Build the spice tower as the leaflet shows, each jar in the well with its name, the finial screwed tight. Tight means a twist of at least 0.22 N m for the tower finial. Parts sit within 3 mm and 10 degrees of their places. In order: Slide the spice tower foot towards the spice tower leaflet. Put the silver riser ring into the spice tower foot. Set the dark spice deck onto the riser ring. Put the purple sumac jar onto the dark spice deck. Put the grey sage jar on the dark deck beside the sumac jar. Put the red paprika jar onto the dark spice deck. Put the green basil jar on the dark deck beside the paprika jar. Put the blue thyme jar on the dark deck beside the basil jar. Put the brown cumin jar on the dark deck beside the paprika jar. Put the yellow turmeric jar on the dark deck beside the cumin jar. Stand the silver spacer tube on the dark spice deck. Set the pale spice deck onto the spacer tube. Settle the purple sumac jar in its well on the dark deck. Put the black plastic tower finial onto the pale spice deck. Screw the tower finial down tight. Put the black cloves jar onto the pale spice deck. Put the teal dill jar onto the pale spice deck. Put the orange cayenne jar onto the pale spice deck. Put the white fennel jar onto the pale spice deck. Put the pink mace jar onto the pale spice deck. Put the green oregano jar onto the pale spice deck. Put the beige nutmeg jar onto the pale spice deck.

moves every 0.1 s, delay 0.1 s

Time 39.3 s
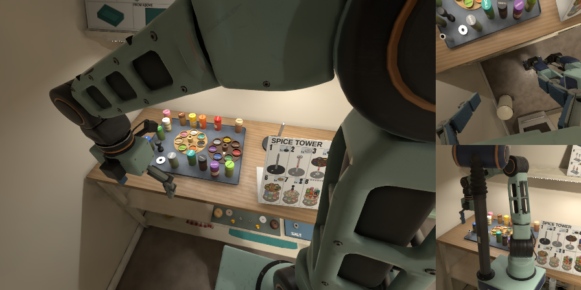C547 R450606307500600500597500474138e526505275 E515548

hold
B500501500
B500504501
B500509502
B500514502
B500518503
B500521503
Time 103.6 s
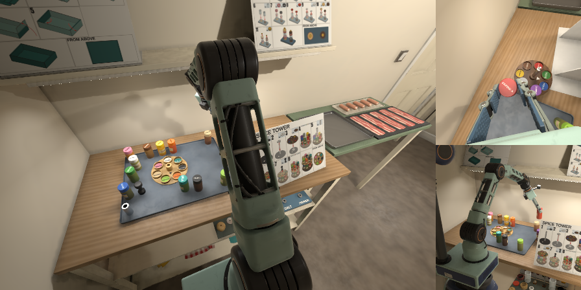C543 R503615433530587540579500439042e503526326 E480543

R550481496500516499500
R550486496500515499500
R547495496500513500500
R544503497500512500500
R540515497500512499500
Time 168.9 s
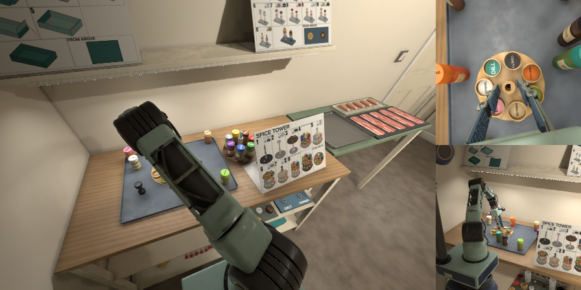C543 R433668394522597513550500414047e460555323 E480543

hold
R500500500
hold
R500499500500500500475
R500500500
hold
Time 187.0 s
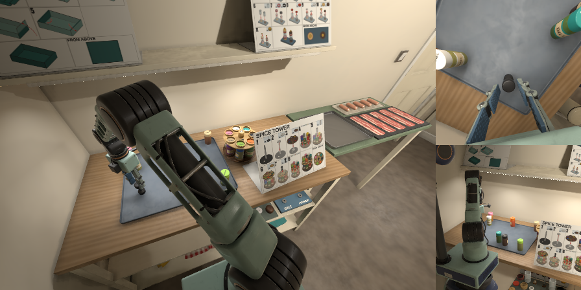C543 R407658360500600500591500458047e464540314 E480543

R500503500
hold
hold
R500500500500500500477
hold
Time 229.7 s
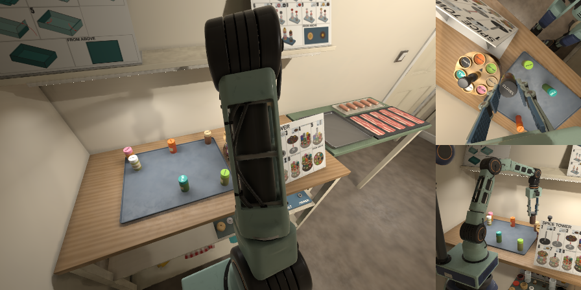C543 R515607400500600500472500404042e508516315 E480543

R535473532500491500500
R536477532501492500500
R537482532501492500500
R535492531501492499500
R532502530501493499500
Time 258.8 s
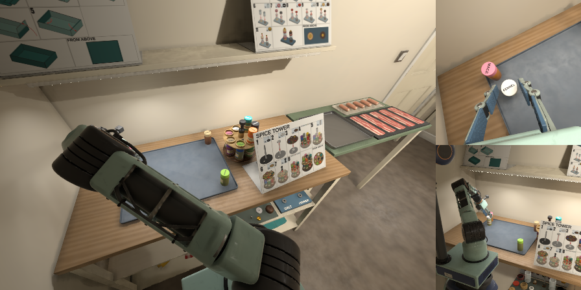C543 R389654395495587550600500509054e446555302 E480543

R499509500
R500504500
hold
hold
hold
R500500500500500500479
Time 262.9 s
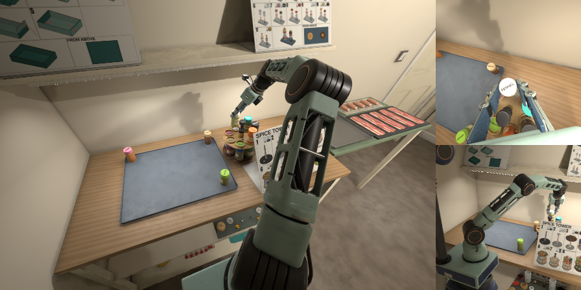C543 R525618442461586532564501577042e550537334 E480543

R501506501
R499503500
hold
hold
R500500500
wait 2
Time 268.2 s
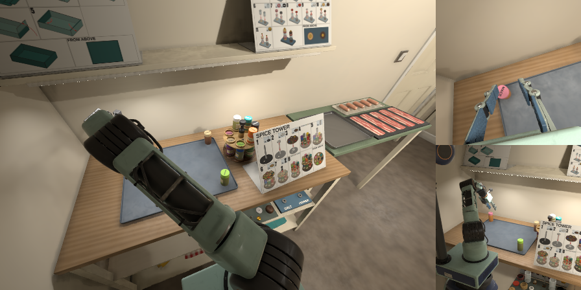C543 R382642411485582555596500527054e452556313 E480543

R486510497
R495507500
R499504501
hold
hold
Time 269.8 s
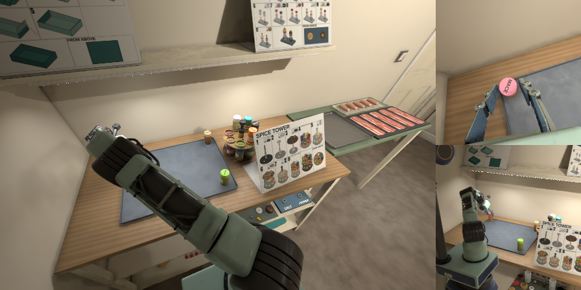C543 R377658411485582556596500526054e446572314 E480543

hold
R500501500500500500479
hold
hold
hold
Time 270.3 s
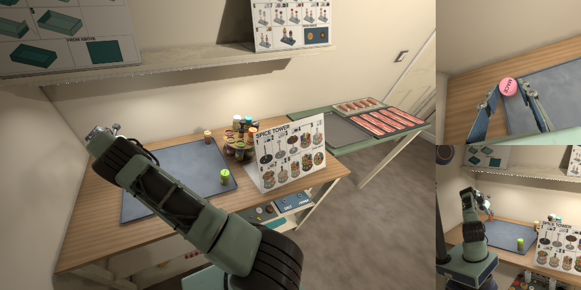C543 R377658411485582556596500526043e446572314 E480543

hold
hold
R502498500
R509493501
R518486502500501500500
R531480505500503500500
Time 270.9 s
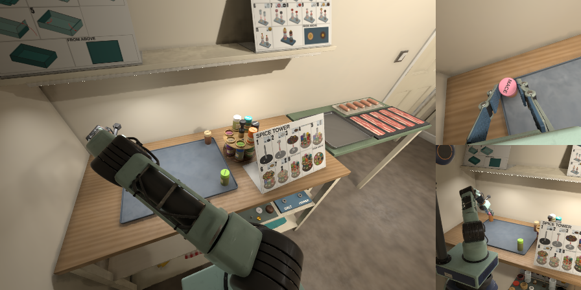C543 R378657411485582556596500526042e447569313 E480543

R543479507499505499500
R550479508499507499500
R551480508500509500500
R552481508500511500500
R552483508500512499500
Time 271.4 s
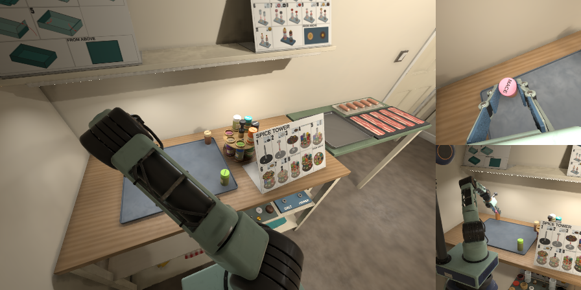C543 R401647414490582557599501516042e454550311 E480543

R552483509500513499500
R552483509500513499500
R552483508500514499500
R553484508500514499500
R552484508500514500500
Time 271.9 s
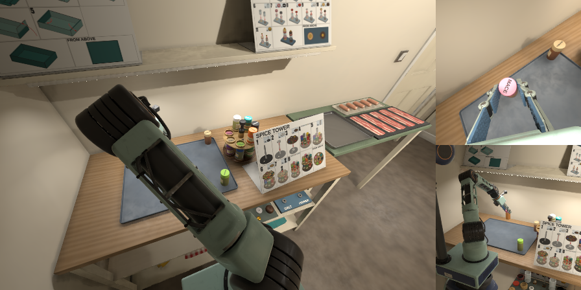C543 R430637419504582557600500493042e460540308 E480543

R552483508500514500500
R552484508500514499500
R552484508500514499500
R553485508500514500500
R554485508500514500500
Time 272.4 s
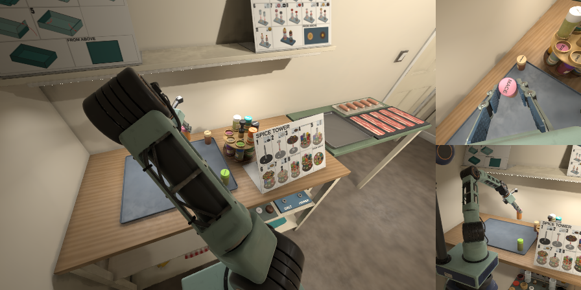C543 R459629423519582554594500467042e466534309 E480543

R553486508500513499500
R552486509500512499500
R553486508500511500500
R553487508501510500500
R551490507501509500500
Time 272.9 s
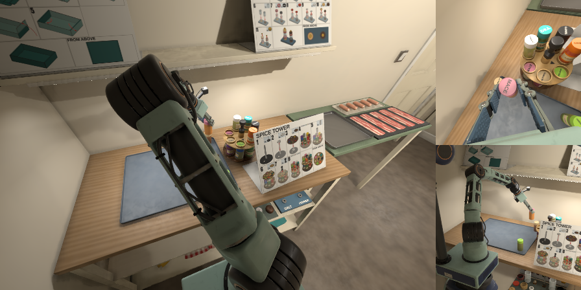C543 R489621428531582548584500445042e474530313 E480543

R548493507500508499500
R540498506500505499500
R530503505
R516506502
R505507500
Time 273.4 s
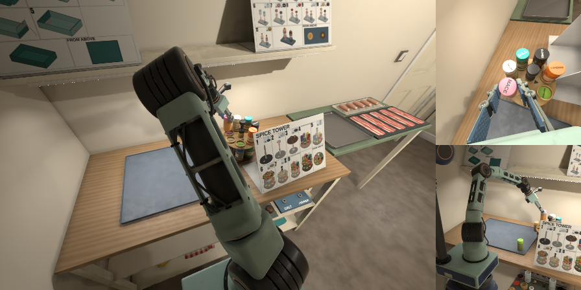C543 R512619431537582545577500436042e481530319 E480543

R500505500
hold
R500500500
hold
hold
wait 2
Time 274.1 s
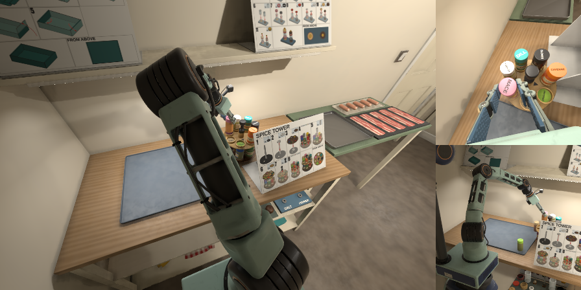C543 R513621432537581545577500436042e481530320 E480543

R500504500
R500507500
R501509500
R500508500
R500508499
R500509499
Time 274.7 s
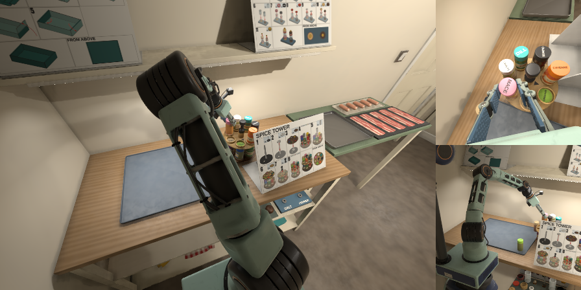C543 R514624432537581545577500436042e480532321 E480543

hold
hold
hold
R500501500500500501515
R500501500500500501512
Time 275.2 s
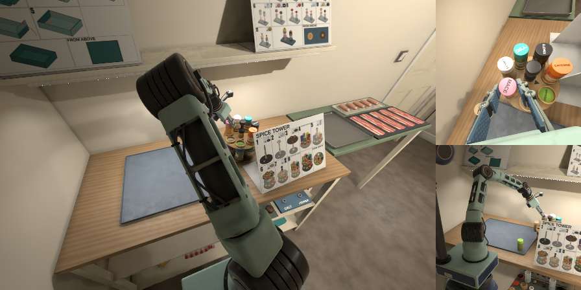C543 R514627432537581545577500436042e480532321 E480543

hold
hold
hold
hold
R500494500
R500484500
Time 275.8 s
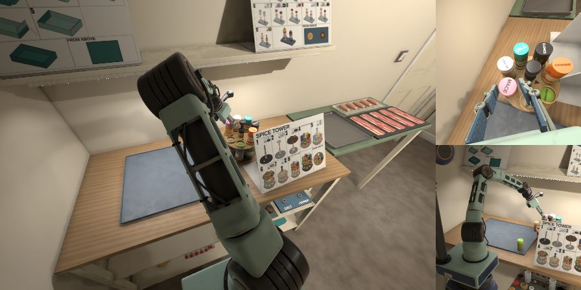C543 R514627432536582545577501436054e480532321 E480543

R499477497499500500500
R499476490498499501500
R498485478496499503500
R497500464493498506500
R495513456489496508500
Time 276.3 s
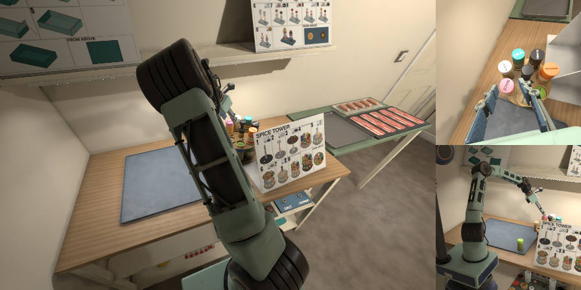C543 R513617427534584543578500437054e484525316 E480543

R495521453487496509500
R495525453485496510500
R495525453485495510500e520491496
R495524453485495510500e517493498
R495525452484496510500
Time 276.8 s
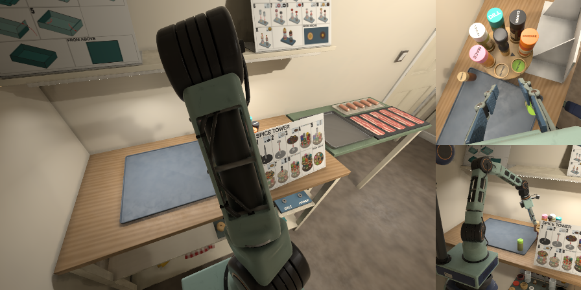C543 R510628402516596524583500444054e495516309 E480543

R495525453485496509500
R496525455487497508500
R496524462491498505500
R497522473496499503500
R499518483498499501500
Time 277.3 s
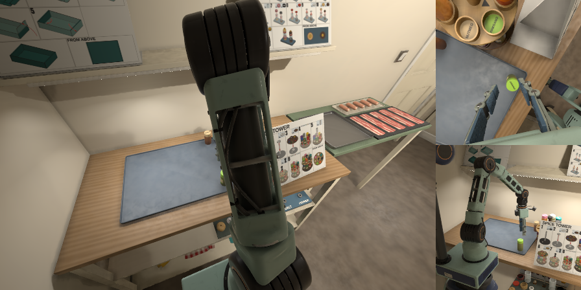C543 R508641377501600502586500450054e502515309 E480543

R500512493
R500508498
hold
R500501500
hold
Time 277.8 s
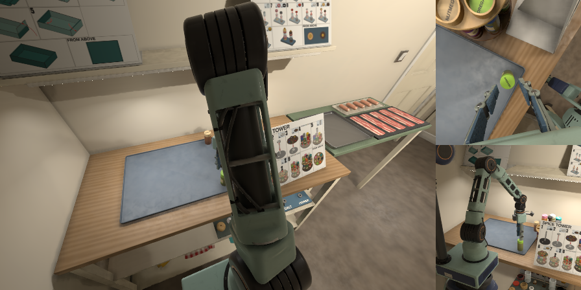C543 R507648373500600500587500450054e502515311 E480543

hold
hold
R500508502
R499516503
R499519503
R500518501
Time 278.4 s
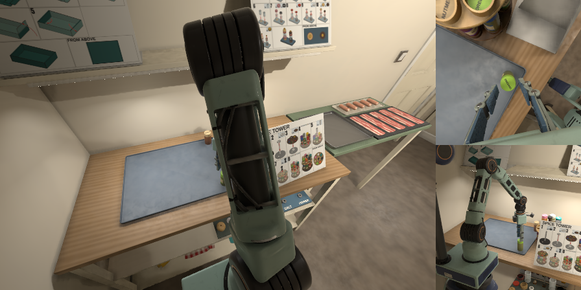C543 R507651373500600500587500450054e501517314 E480543

R501513499
R500508500
R499504500
hold
hold
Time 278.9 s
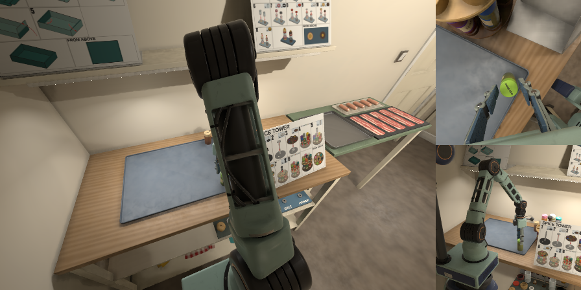C543 R507657374500600500587500450054e500520318 E480543

hold
R500500500500500500479
hold
hold
hold
hold
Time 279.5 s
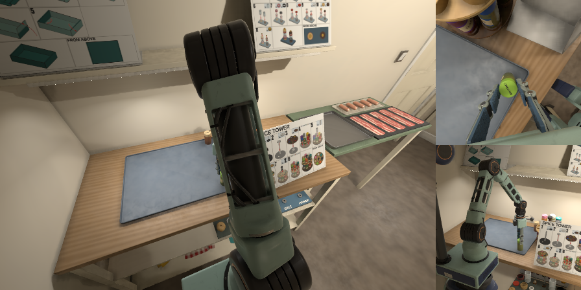C543 R507657374500600500587500450043e500520318 E480543

hold
R501495501
R502485502
R504473507
R507463513
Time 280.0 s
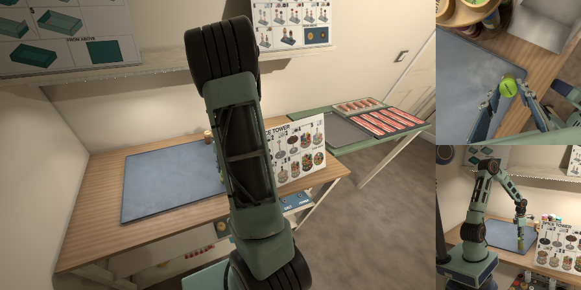C543 R508653374500600500587500450042e501519316 E480543

R510458519
R512457522
R514457524
R515458526
R516460527
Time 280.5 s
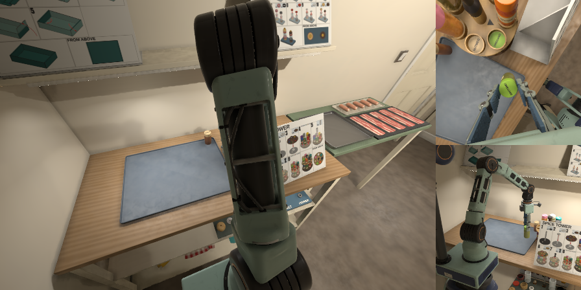C543 R514630386500600500587500450042e505515311 E480543

R516460528
R516462528
R516466528
R516474528
R515485526
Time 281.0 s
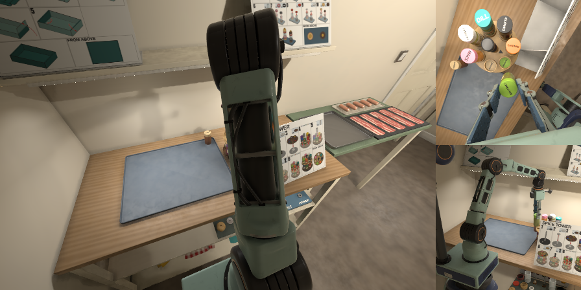C543 R523609401500600500587500451042e509517316 E480543

R512500522
R509517517
R506527510
R503528505
R500521501
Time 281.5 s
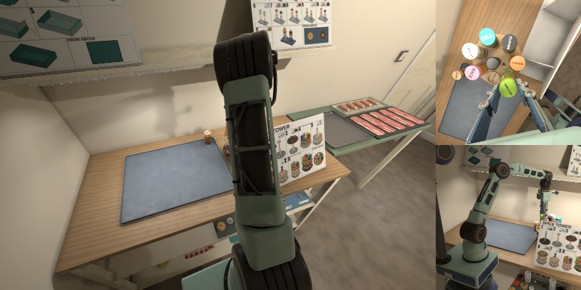C543 R528615410500600499587500451042e511525326 E480543

R500513500
R500507500
hold
R500501499
hold
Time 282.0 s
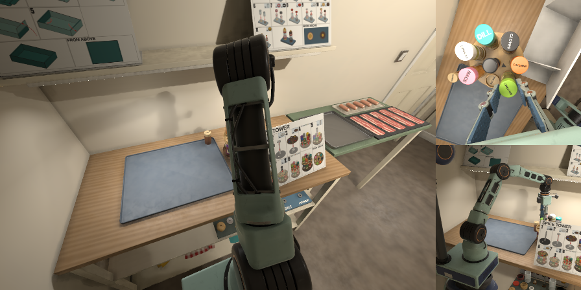C543 R528621410500600500587500450042e510526328 E480543

hold
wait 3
R500502500
R500505499
R500507499
R499507500
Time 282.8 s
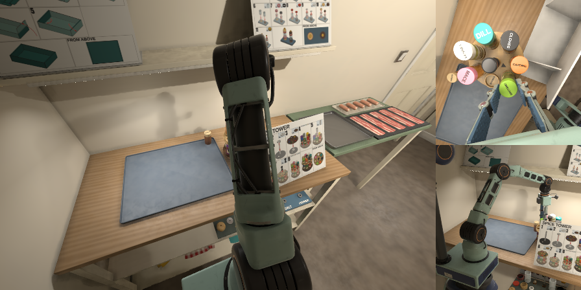C543 R528622410500600500587500450042e510526328 E480543

R500508500
R500507500
R500504500
hold
hold
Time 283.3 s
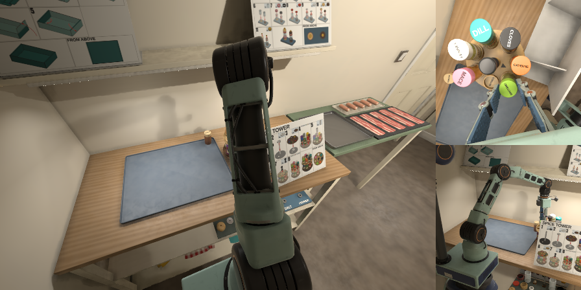C543 R528626410500600500587500450042e510527329 E480543

R500500500500500500515
R500500500500500500512
hold
hold
R500499500
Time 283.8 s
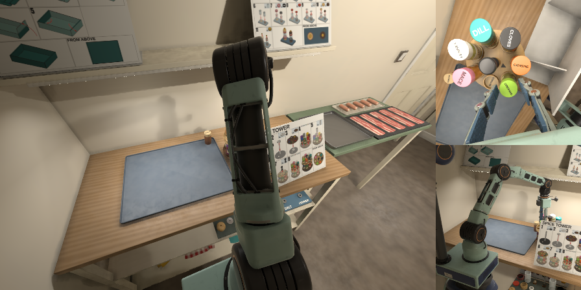C543 R528626410500600500587500450054e510527329 E480543

R500489500e497498497
R499477501501500500500
R496464503504500498500
R494455506507500496500
R489458509509500495500
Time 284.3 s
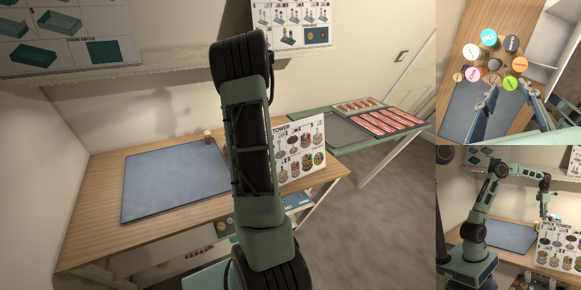C543 R527614411502600504587500450054e509524326 E480543

R484466514511500493500
R476480521513500492500
R469492526515500491500
R467507529516500491500
R467518529516500491500
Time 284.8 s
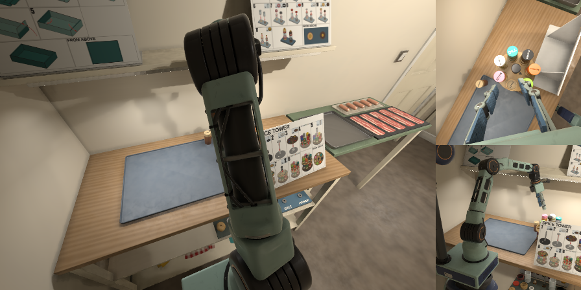C543 R515601422516595528587500450054e501519316 E480543

R467526529516500491500
R466530528514500492500
R466534527510500494500
R468536527506500497500
R469538527
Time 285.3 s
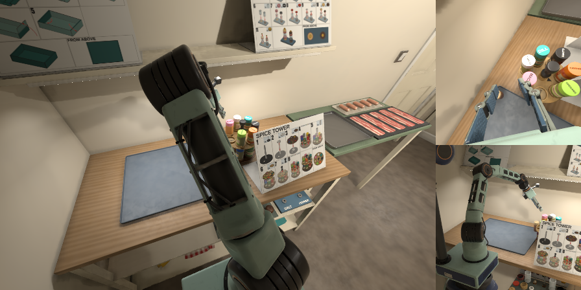C543 R496617437528583548586500450054e483529319 E480543

R471541525
R476543520
R481543516
R489538509
R497533503
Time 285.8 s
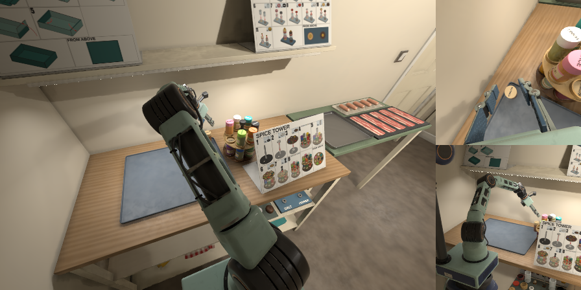C543 R483639448529582549586500450054e474549332 E480543

R500522500
R501513500
R500506500
R500503500
hold
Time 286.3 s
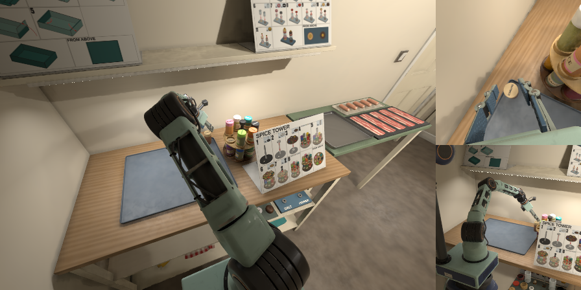C543 R482647449529582549586500450054e472555334 E480543

hold
hold
R500508499
R499517498
R499522499
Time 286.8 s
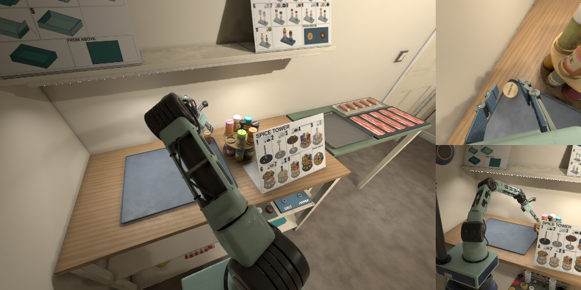C543 R482650449528582549586500450054e472556334 E480543

R500521500
R500516500
R500510500
hold
R500501500
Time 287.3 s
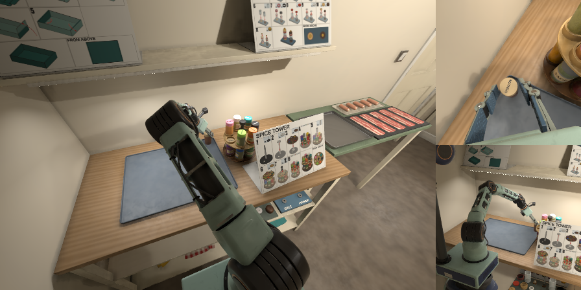C543 R482658448529582549586500450054e471561336 E480543

hold
hold
R500500500500500499479
hold
hold
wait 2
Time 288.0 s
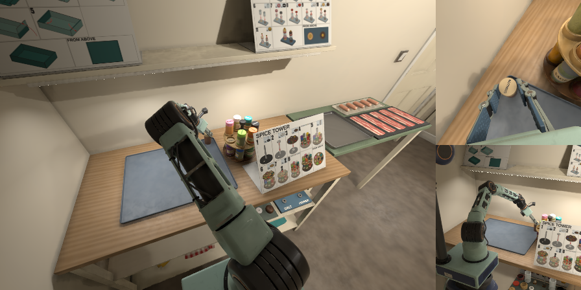C543 R482658448529582549586500450042e470562336 E480543

hold
R501495500
R501485499
R501472499500498501500
R501460498500495500500
R504453496500492500500
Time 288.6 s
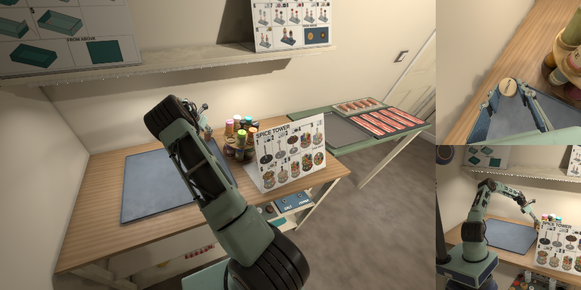C543 R483652448528582550587500451042e471557334 E480543

R506450494500488500500
R509450493499485500500
R511452490499484500500
R515454487499483500500
R518455483499481500500
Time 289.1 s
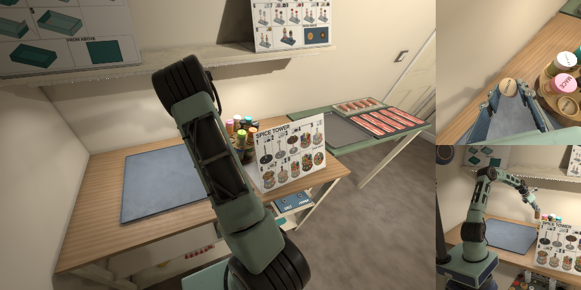C543 R487623444514582556597500476042e484534326 E480543

R522459480499480501500
R526463477499480501500
R529467475500480500500
R531472472499480500500
R532479471499482501500
